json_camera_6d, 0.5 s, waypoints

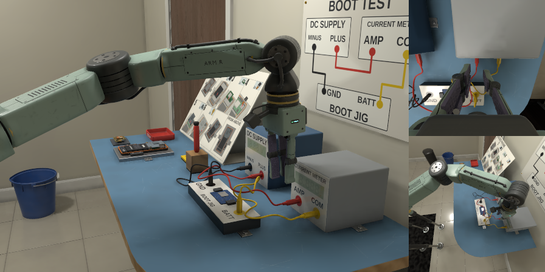R 170 76 834, 8 95 30, 36 25 -90, 26. Base. Camera 408, -1 -96 -27
{"arm": {"position": [0.170, 0.076, 0.834], "rotation": [0.929, -0.185, 0.321, 0.361, 0.254, -0.897], "gripper": 0.026}, "base": [0.000, 0.000, 0.000]}

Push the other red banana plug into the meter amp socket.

{"arm": {"position": [0.152, -0.002, 0.805], "rotation": [0.929, -0.178, 0.324, 0.361, 0.256, -0.896], "gripper": 0.060}, "base": [0.000, 0.000, 0.000]}
